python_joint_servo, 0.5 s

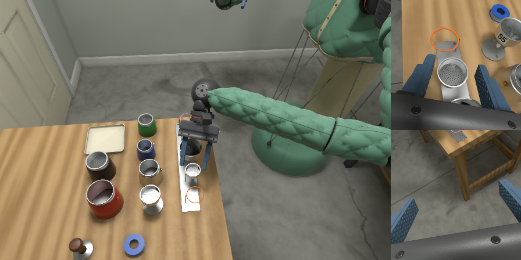R joints 48 30 -33 138 -116 87 14, 592 -4 278, 37 69 -61, 89 -45 3, 110. L joints 72 62 -79 102 -149 101 103, 823 572 99, 30 72 -63, 92 -38 0, 55. Torso joints 622. Camera 903 950 757, -13 -60 -79, -98 18 3
right.servo_j([0.829, 0.524, -0.577, 2.402, -2.017, 1.516, 0.242])
right.gripper.move(0.110)
left.servo_j([1.259, 1.089, -1.380, 1.778, -2.598, 1.755, 1.799])
left.gripper.move(0.055)
torso.move(0.622)

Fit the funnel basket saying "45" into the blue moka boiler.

left.servo_j([1.243, 1.087, -1.384, 1.765, -2.608, 1.735, 1.805])
